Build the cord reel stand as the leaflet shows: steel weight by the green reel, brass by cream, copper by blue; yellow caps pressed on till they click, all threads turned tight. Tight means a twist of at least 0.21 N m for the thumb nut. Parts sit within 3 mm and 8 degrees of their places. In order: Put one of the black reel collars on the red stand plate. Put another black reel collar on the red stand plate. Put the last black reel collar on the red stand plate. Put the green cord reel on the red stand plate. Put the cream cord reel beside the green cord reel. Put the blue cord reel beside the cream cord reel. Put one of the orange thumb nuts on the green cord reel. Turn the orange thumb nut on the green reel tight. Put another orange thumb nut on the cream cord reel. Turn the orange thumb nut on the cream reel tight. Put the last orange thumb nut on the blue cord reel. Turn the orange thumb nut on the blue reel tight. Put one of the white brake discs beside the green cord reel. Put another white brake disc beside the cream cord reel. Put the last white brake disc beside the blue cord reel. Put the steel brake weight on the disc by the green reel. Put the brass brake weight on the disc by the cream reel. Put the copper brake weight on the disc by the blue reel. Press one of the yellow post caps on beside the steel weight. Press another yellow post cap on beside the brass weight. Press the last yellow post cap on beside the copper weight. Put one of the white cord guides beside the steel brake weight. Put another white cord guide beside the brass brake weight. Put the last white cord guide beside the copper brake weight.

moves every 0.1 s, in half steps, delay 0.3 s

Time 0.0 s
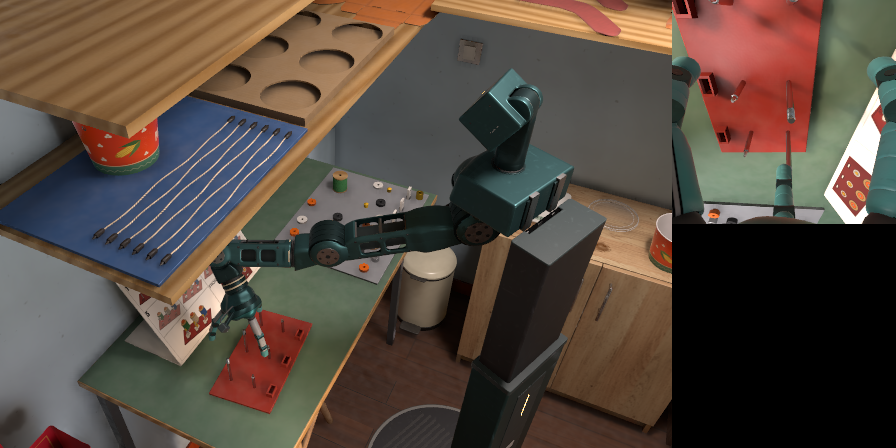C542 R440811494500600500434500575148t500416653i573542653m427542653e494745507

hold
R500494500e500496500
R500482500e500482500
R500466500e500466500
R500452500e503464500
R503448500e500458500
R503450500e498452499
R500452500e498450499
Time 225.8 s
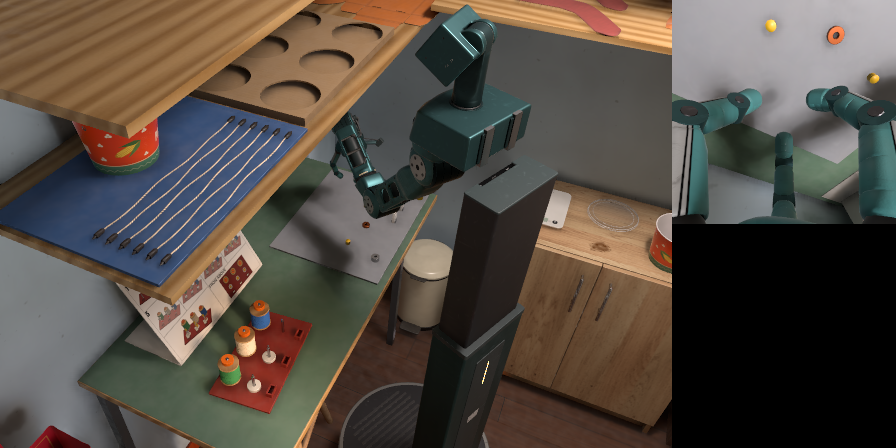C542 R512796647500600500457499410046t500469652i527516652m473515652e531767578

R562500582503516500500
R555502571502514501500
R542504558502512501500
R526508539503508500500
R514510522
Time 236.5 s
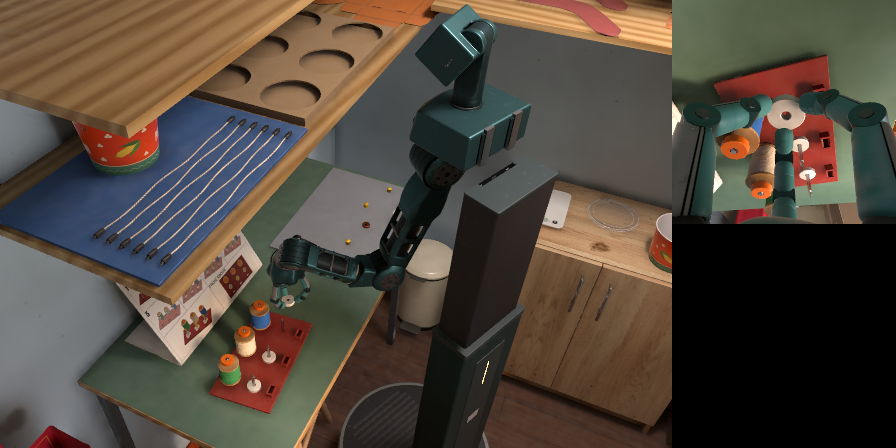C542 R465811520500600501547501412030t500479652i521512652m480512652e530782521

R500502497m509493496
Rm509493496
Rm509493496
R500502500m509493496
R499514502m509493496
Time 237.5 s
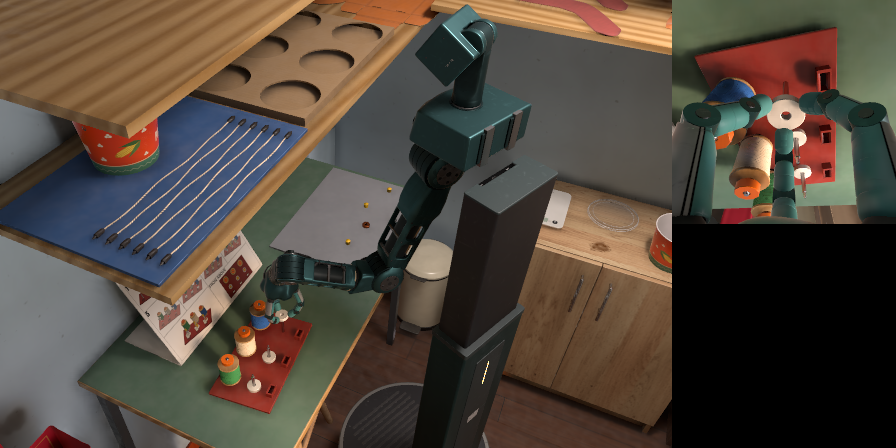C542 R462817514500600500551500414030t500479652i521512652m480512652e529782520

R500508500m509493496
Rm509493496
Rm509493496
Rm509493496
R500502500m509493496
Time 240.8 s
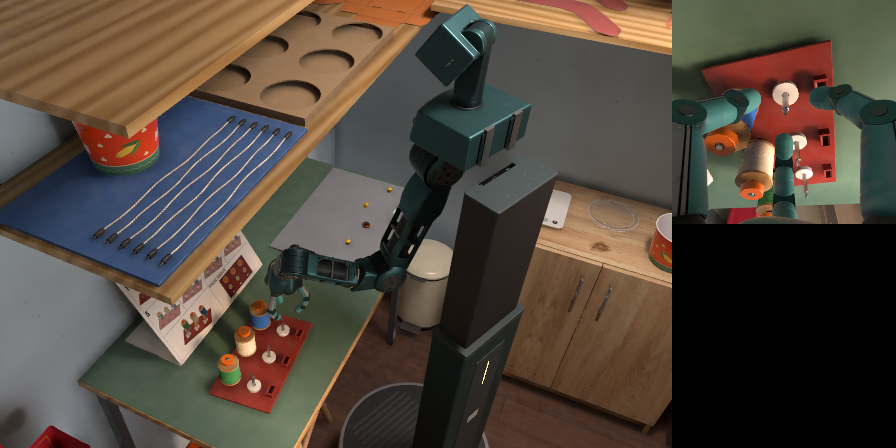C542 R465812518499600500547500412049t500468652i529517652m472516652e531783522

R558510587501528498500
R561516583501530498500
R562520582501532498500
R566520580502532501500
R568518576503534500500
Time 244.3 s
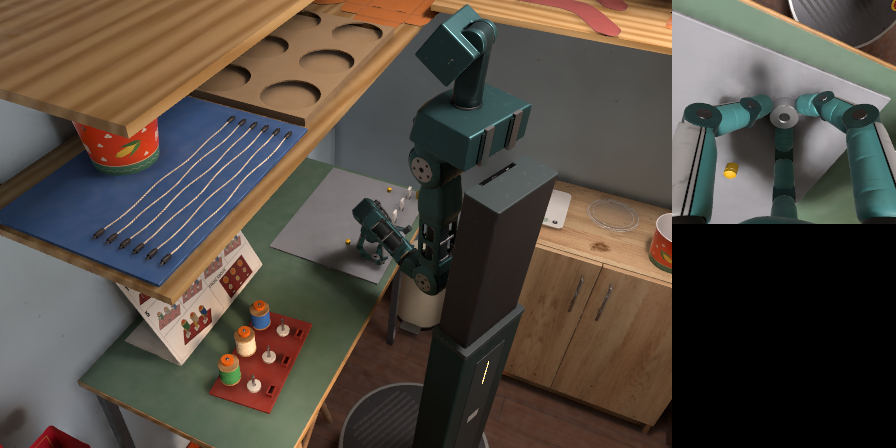C542 R530832585500600500444500417024t500480652i518510653m483510652e563786522

Rt500513494i485491491m515492491
Rt500513494i484491491m516491491
R496494495500498500500
R488482482500492500500m514491492
R477476466500482500500
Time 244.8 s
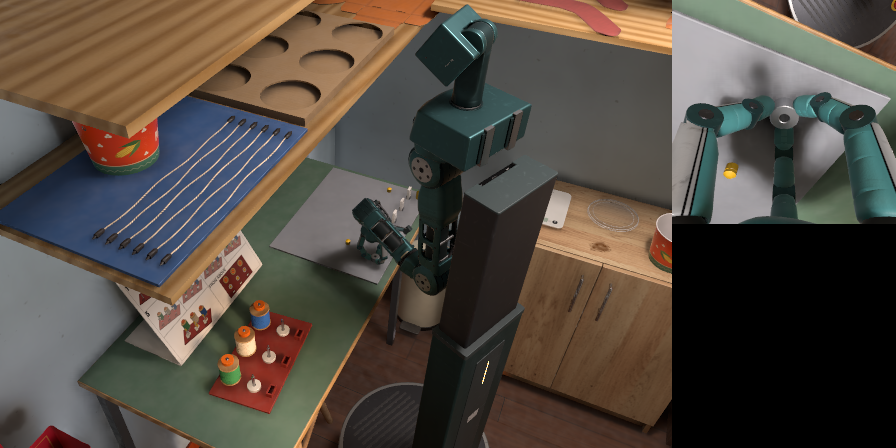C542 R530832585500600500444500417020t500482652i516509652m485509652e563786522

R465478450500470500500
R459484441498464499500
R457486440498464499500
R456488441499464502500
R458490442499462502500
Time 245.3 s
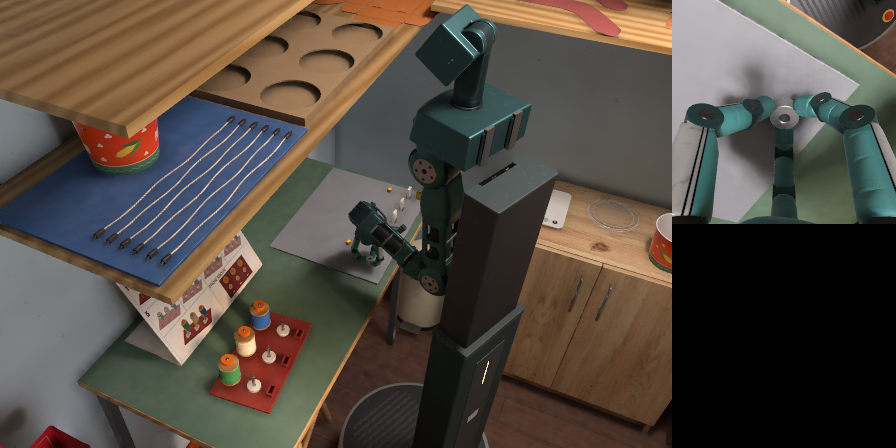C542 R524828577500600501458501409020t500482651i516509652m485509652e566786521

R459492441497462500500
R459490441497462500500
R457490440499462502500
R456492438499464502500
R454492437499464502500
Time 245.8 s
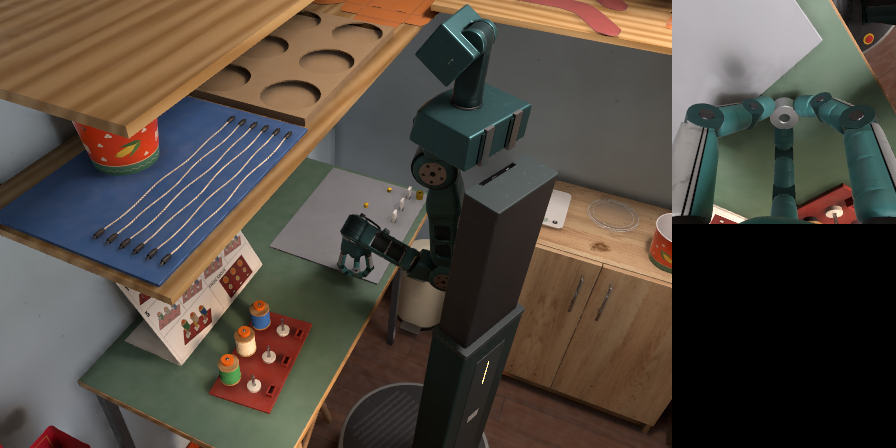C542 R514825563500600501487501401020t500482651i516509652m485509652e572785524

R452490433497462500500
R447488427497462500500
R442488419498464499500
R439488414500468500500
R437488413499470502500
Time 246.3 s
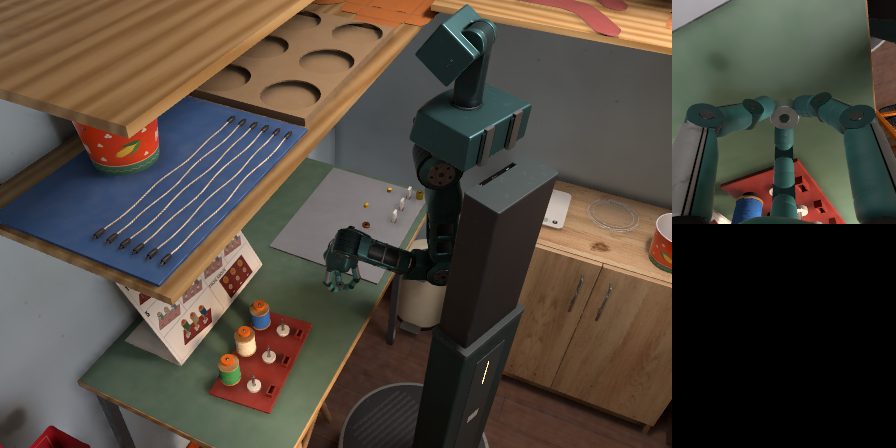C542 R501822544500600501525501403019t500482651i516509652m485509652e568786530

R437488410497476500500
R437488410497482500500
R436486412497486500500
R436486412498490499500
R435486409
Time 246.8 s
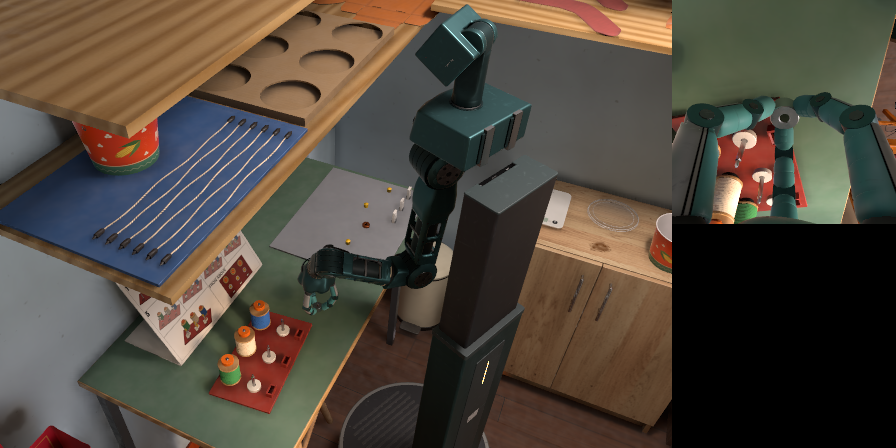C542 R484819521500600501550501413019t500482651i516509652m485509652e552787528

R437486410499500502500
R437486410499504502500
R437488410499506502500
R438488411499510502500
R439490414499512502500
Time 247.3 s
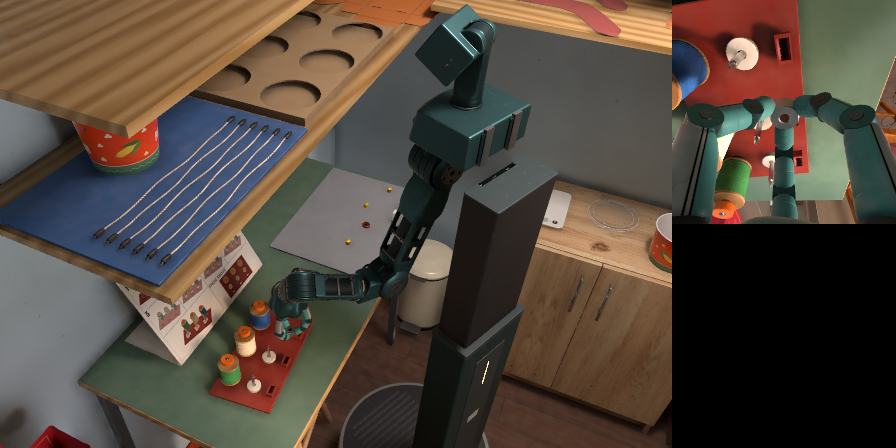C542 R467816497500600501554500416019t500482651i516509652m485509652e531782515

R443492422497512500500
R452496433497510500500
R466502451500508500500
R479506470
R492506487499502502500
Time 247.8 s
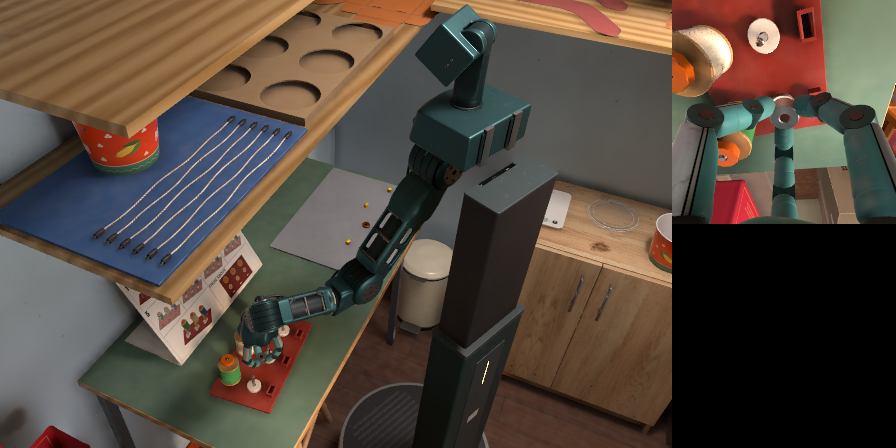C542 R451813474500600500546500411019t500482651i516509652m485509652e513768498

R498502496
hold
Rt500511496i484490491
hold
R500506500
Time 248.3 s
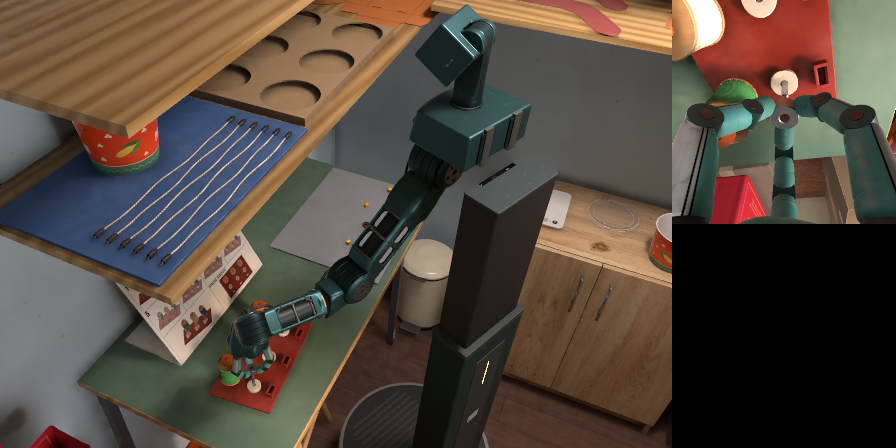C542 R447814468500600500543500410019t500482651i516509652m485509652e507761492

R500518500
R500526500
R500526500
R500522500
R500518500
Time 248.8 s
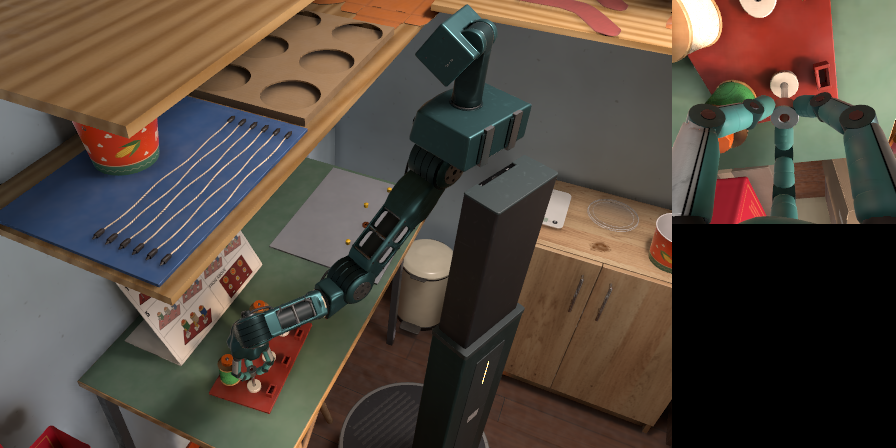C542 R447817468500600500544500410020t500482652i516509652m485509652e507761492

R500510500
hold
hold
hold
R502512501
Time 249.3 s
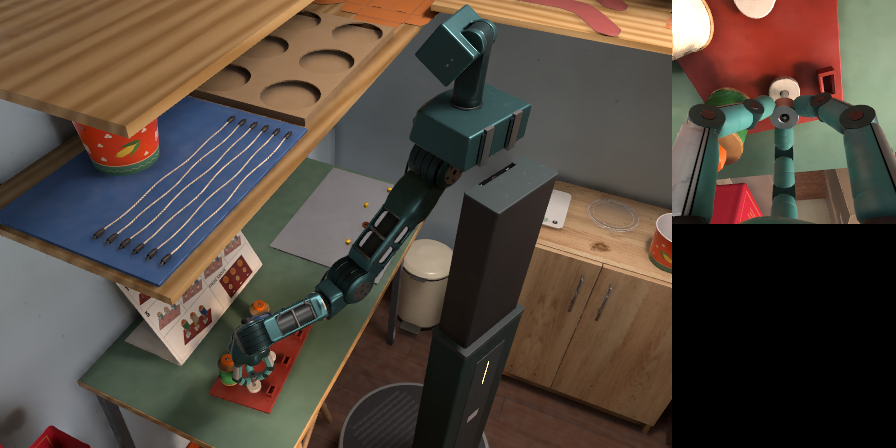C542 R447822468500600500543500410020t500482652i516509652m485509652e507761492

R500524500
R500530500t500511495i485490491
R500528500i485490491
R500522500i485490491
R500514500t500511494i485490491
R500506500i485490491
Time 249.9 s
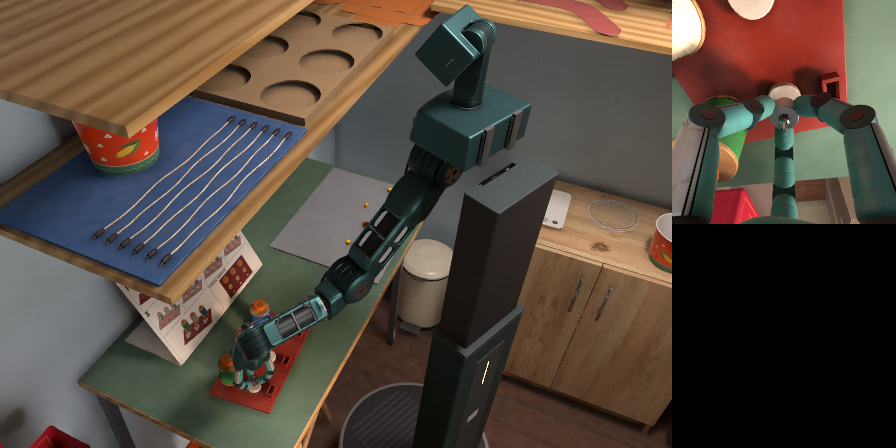C542 R447827468500600500543500410020t500482652i516509652m485509652e507760492

Ri485490491
Rt500511495i485490491
Ri485490491
Rt500508497i488492494m511493494
Rt500503499i496497498m504498498
Rt500499500i501500500m499500500
Ri501501500
Rt500498500i501501500m499501500
Rt500498500i502501500m498501500
Rt500496500i503502500m497502500
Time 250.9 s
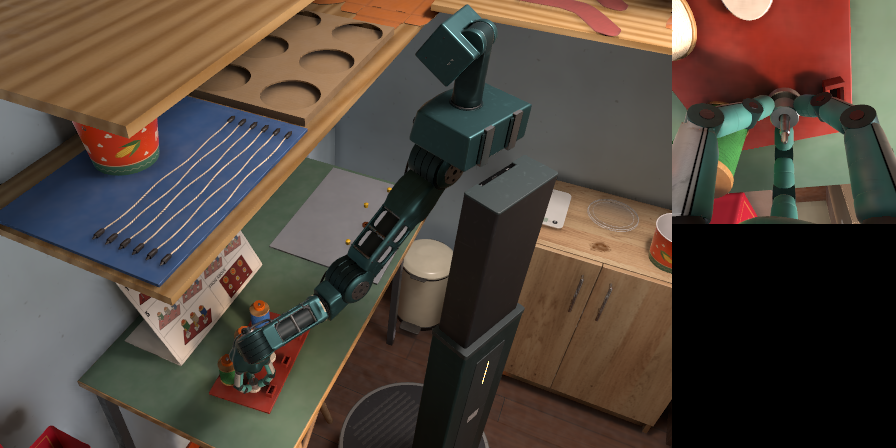C542 R447829468499600500543500410023t500480652i517510652m483510652e506759492

Rt500498500
Rt500498500i503502500m497502500
R500494500t500498500m497502500
R500470500t500492500i507504500m493504500
R502444504t500489500i509505500m491505500
R507420517500498500500
R516410536500496500500
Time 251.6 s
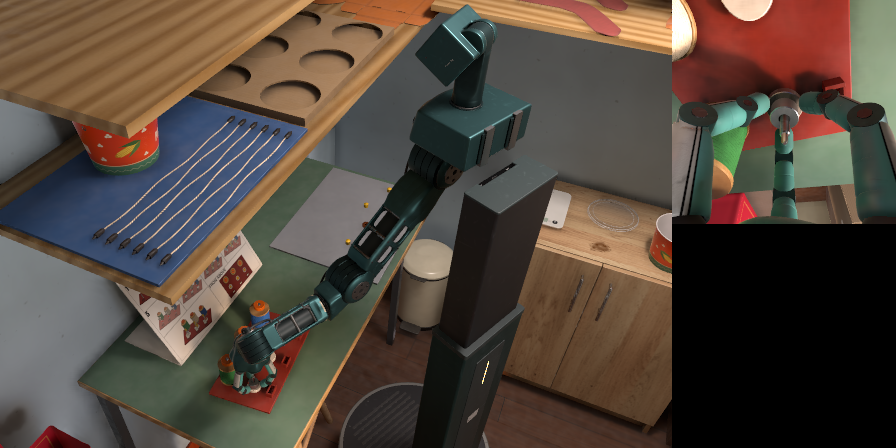C542 R447829468500600500543500410032t500476652i521512652m479512652e506760492

R526420560501492498500
R533440581501490498500
R535462595501492498500
R538478601501494498500
R538490604
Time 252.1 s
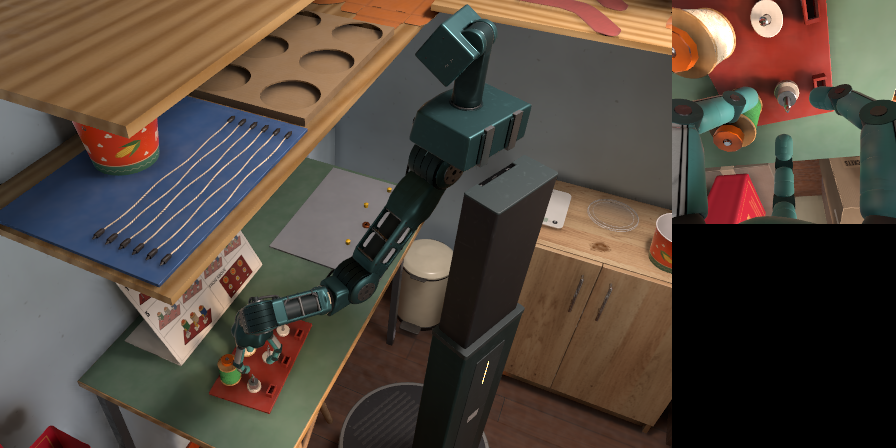C542 R450810475499600500546500411053t500465652i530517653m470517652e511766497

R537496603
R536498605501504498500
R537500606501508498500
R538500604500510500500
R537500603502514501500
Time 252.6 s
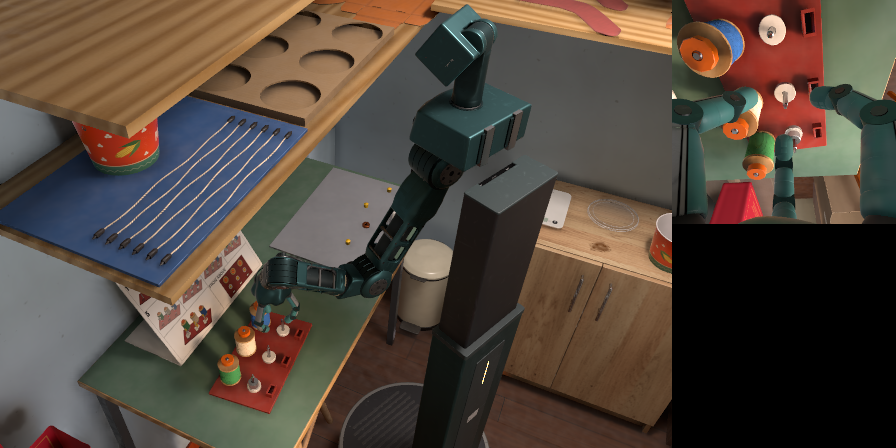C542 R460804501499600500550500414053t500465652i530517653m470517652e521777512

R537500603503518500500
R538500601501520498500
R541500601501524498500
R542500602503526500500
R544500600503528500500
